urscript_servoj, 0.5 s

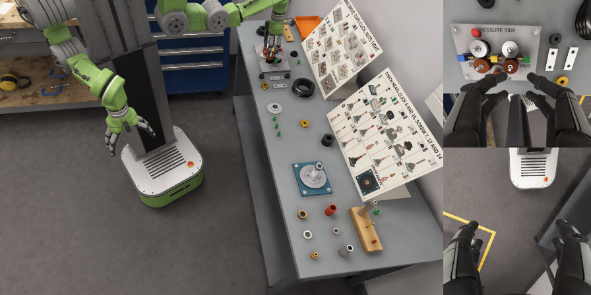R joints -8 -66 94 84 122 146 39, 330 -161 966, 0 0 -100, 0 100 0, 126, tips 18 -74 147, 18 74 147, -18 74 147, -18 -74 147. L joints 82 -14 81 33 46 -128 117, 142 624 913, -1 -3 -100, 89 -45 1, 32, tips 19 24 147, 18 -24 147, -18 -24 147, -18 24 147. Torso joints 751. Base. Camera 953 -222 1761, -45 32 -83, 55 83 2
servoj([-0.1386, -1.1556, 1.6401, 1.4649, 2.1211, 2.5523, 0.6854]) # right
rq_move(0) # right
set_thumb([0.018, -0.074, 0.147]) # right
set_index([0.018, 0.074, 0.147]) # right
set_middle([-0.018, 0.074, 0.147]) # right
set_ring([-0.018, -0.074, 0.147]) # right
servoj([1.4259, -0.2361, 1.4168, 0.5784, 0.7992, -2.2375, 2.0499]) # left
rq_move(191) # left
set_thumb([0.019, 0.024, 0.147]) # left
set_index([0.018, -0.024, 0.147]) # left
set_middle([-0.018, -0.024, 0.147]) # left
set_ring([-0.018, 0.024, 0.147]) # left
set_torso([0.751])
set_base([0.000, 0.000, 0.0000])

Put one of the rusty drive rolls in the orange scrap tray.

servoj([1.4627, -0.2122, 1.3505, 0.5842, 0.7559, -2.1830, 1.9768]) # left
rq_move(190) # left
set_base([0.000, 0.000, -0.0001])
